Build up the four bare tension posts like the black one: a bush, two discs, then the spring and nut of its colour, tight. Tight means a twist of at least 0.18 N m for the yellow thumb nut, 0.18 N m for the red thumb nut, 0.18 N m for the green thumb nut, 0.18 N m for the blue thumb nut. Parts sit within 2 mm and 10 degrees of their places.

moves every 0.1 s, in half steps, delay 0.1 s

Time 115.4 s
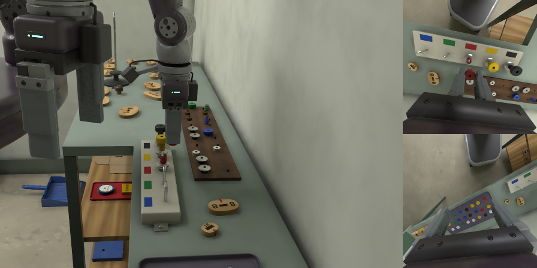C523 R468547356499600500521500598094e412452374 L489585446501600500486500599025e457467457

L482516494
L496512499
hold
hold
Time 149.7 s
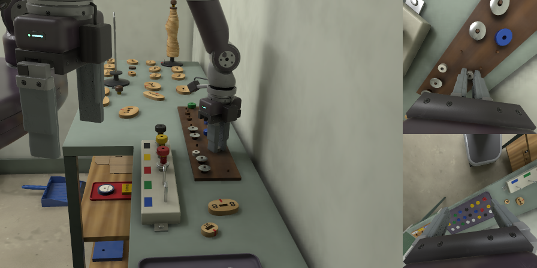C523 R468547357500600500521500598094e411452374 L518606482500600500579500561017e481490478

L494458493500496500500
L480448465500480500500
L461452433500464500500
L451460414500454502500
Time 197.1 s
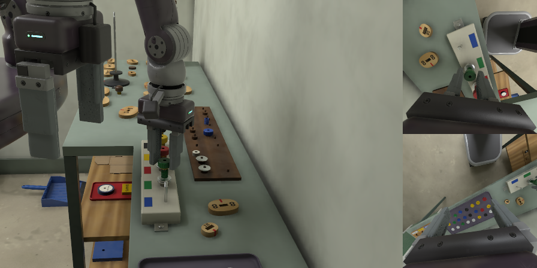C523 R468547356500600500521500598094e412452374 L490591430500600500402500519032e460473447

L498498500502384500500
L498498500500384498500
L498498500500400498488
L498500500500478500500
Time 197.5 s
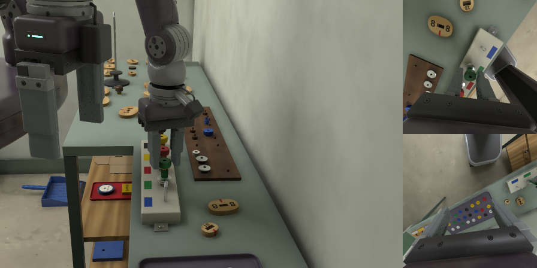C523 R468547356500600500521500598094e412452374 L490591429500600500420500440032e459473446

L500500502500564500500
L500500502500606500500
L500500502500616500495
L500500502500620500500
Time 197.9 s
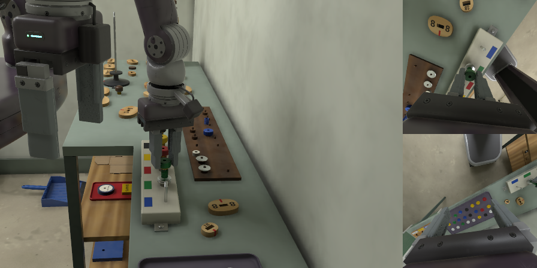C523 R468547356500600500521500598094e412452374 L489591429500600500406500467025e460473446

L500500502498620500500
L500500502498616500500
L500500502500618500500
L500500502500618500500
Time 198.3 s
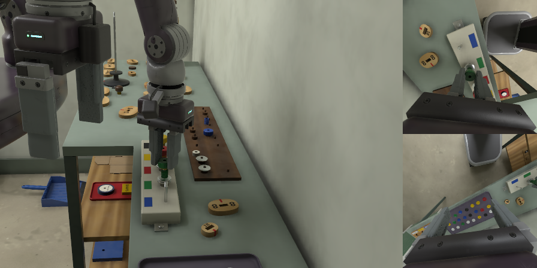C523 R468547356500600500521500598094e412452374 L489591429500600500418500558024e460473446

L500500502500616500500
L500500502500616500500
L500500502500618500500
L500500502500618500500
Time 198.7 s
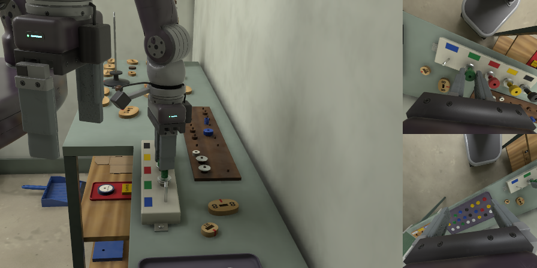C523 R468547356500600500521500598094e412452374 L489591429500600500488500599025e460473446

L500500502500616500500
L500500502500616500500
L500500502498616500500
L500500502498618500500
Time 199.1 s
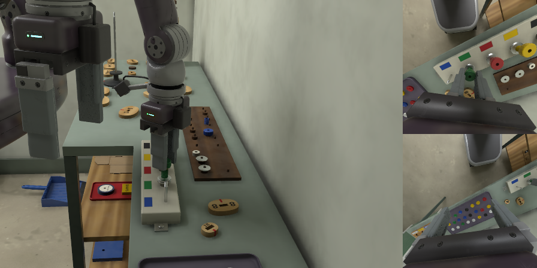C523 R468547356500600500521500598094e412452374 L489591429500600500565500576025e460473446

L500500502500616500500
L500500502500616500500
L500500502500616500500
L500500502500618500500
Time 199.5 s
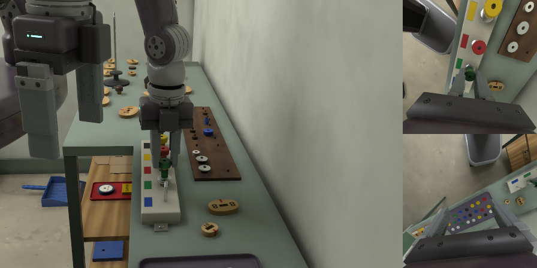C523 R468547356500600500521500598094e412452374 L489591429500600500599500513025e460473446

L500500502500616500500
L500500502498616500500
L500500502498616500500
L500500502500616500500
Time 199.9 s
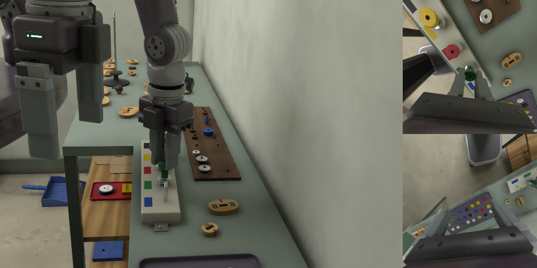C523 R468547356500600500521500598094e412452374 L489591429500600500576500435025e460473446

L500500502500616498500
L500500502500616498500
L500500502500606500500
L500500502500570500500
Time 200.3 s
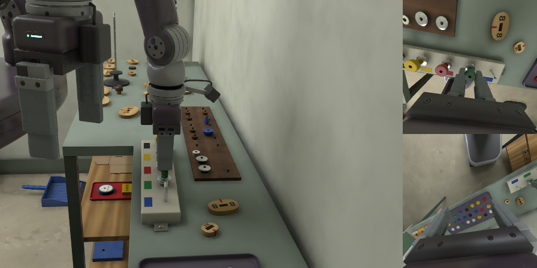C523 R468547356500600500521500598094e412452374 L489591429500600500502500400025e460473446

hold
hold
hold
L498498502500500500500
hold
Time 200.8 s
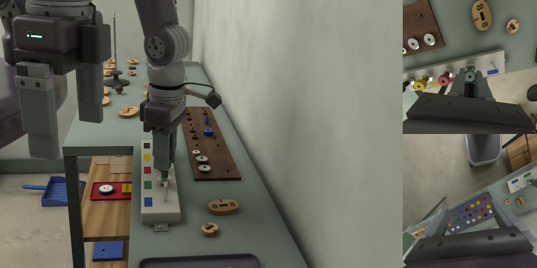C523 R468547356500600500521500598094e412452374 L489591429500600500472500404025e460473446

hold
hold
L500500502500454500510
L500500502500406500508
L498500500500386498500
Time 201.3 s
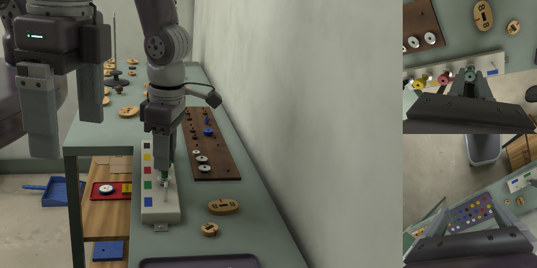C523 R468547356500600500521500598094e412452374 L490591429500600500483500401035e460473446

L498498500500384498500
L498498500500384500500
L498498500500384500500
L498498500500386500500
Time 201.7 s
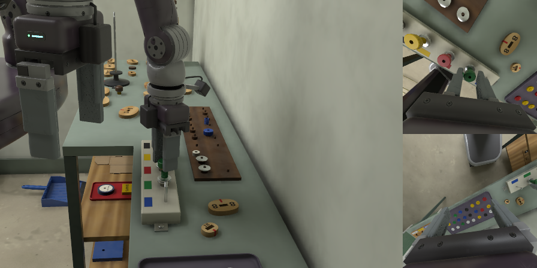C523 R468547356500600500521500598094e412452374 L490591430500600500569500428033e460473446

L498498500500386500500
L498500502502384500500
L498500502502384500500
L498498500500384500500
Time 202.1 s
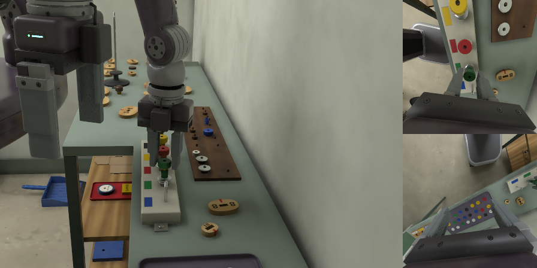C523 R468547356500600500521500598094e412452374 L490591430500600500600500503033e460473446

L498498500500386500500
L498498500500384500500
L498498500500386500500
L498498500500386500500
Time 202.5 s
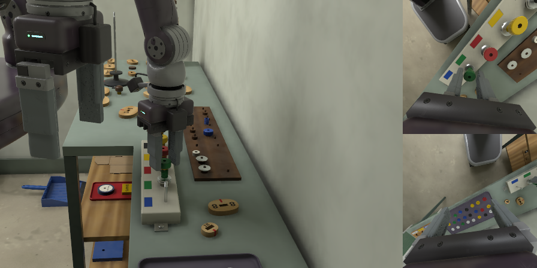C523 R468547356500600500521500598094e412452374 L490591429500600500565500576033e460473446

L498498502500386500500
L498498502500386500500
L498498500500386500500
L498500500502384500500
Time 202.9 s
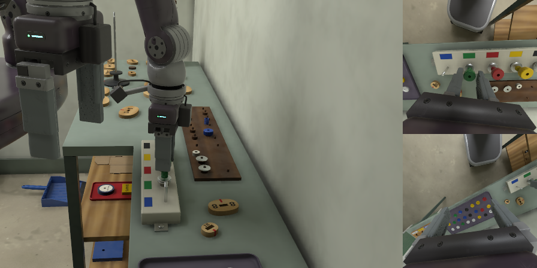C523 R468547356500600500521500598094e412452374 L490591430500600500488500599033e460473446

L498500500502384500500
L498498500500384498500
L498498500500386498500
L498498502500384500500
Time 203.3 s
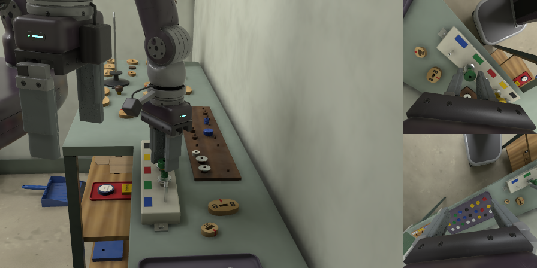C523 R468547356500600500521500598094e412452374 L490591429500600500418500558033e460473446

L500498502500384500500
L500498500500384500500
L498498500502384500500
L498498500502386500500
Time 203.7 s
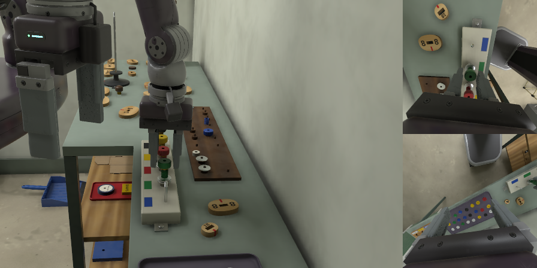C523 R468547356500600500521500598094e412452374 L490591429500600500402500478033e460473446

L498500500500400498488
L498500500500476498500
L498498502500562500500
L498498502500606500500
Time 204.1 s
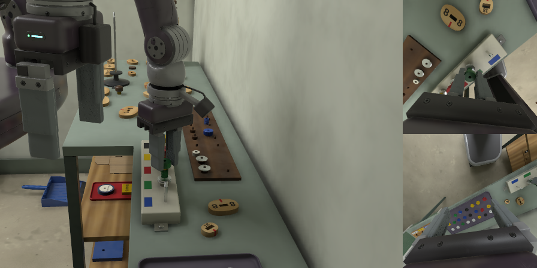C523 R468547356500600500521500598094e412452374 L490591429500600500419500441025e460473446

L498498502500616500500
L498498502500618500495
L500498502500616500500
L500498502498616500500
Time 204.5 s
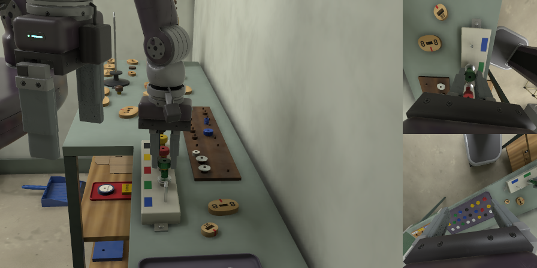C523 R468547356500600500521500598094e412452374 L489591429500600500402500521025e460473446

L500498502498614500500
L500498502500616500500
L500498502500616500500
L500498502500616500500
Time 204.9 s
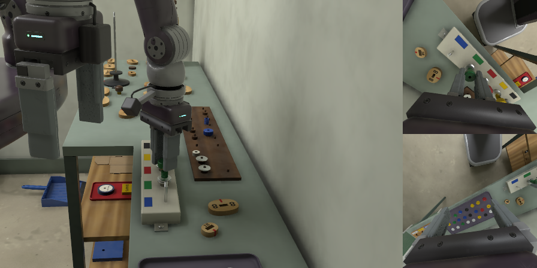C523 R468547356500600500521500598094e412452374 L489591429500600500449500586025e460473446

L500498502500614500500
L500498502500614500500
L500498502500616500500
L500498502500616500500
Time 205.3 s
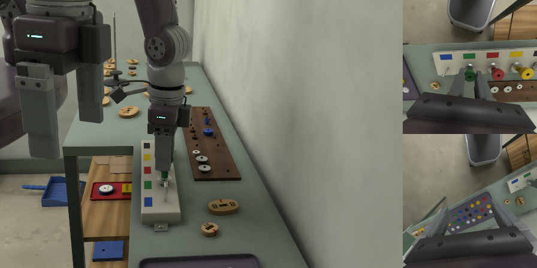C523 R468547356500600500521500598094e412452374 L489591429500600500530500595025e460473446

L500498502498614500500
L500498502498616500500
L500498502498616500500
L500498500500614498500
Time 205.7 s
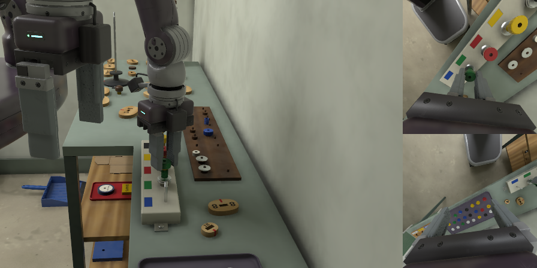C523 R468547356500600500521500598094e412452374 L489591430500600500591500542025e460473446

L500498500500616498500
L500498500500616500500
L500498500498614500500
L500498500498616500500
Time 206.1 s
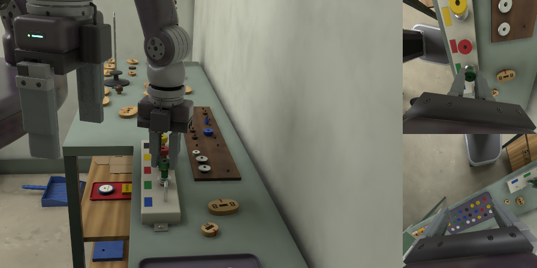C523 R468547356500600500521500598094e412452374 L489592429500600500596500471025e460473446

L500498502500614500500
L500500502500614500500
L498500502500616500500
L498500502498616500500
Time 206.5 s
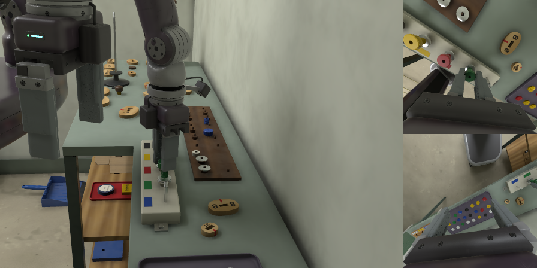C523 R468547356500600500521500598094e412452374 L490592429500600500543500410025e460474446

L498500502498606500500
L498500502500568500500
hold
L498498502500506498500
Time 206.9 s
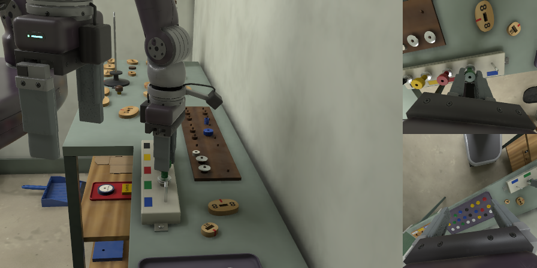C523 R468547356500600500521500598094e412452374 L490592429500600500472500404025e460474446

hold
L498498502500500500500
hold
hold
L498498502500452500510
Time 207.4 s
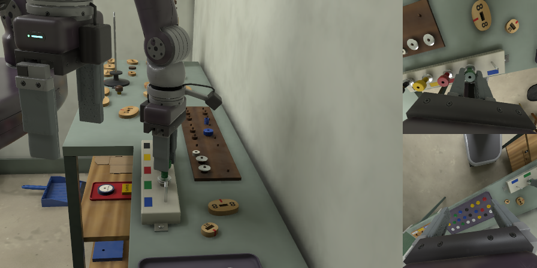C523 R468547356500600500521500598094e412452374 L490592429500600500472500404025e460473446

L498498502500406500508
L498498502500386500500
L498500500500386500500
L498500500502384500500
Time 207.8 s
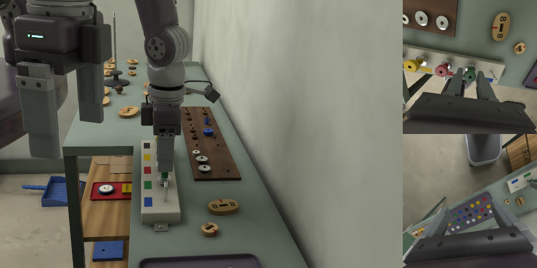C523 R468547356500600500521500598094e412452374 L490592430500600500534500406033e460473446

L498498500502384500500
L500498500500386500500
L498498500500386500500
L498498500500384500500
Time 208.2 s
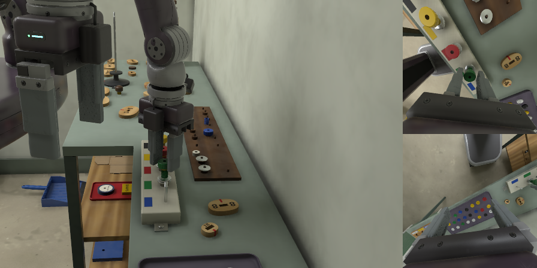C523 R468547356500600500521500598094e412452374 L490592429500600500593500462033e460474446

L498498500502386500500
L498498502502384500500
L498498502500384500500
L498500500500384498500
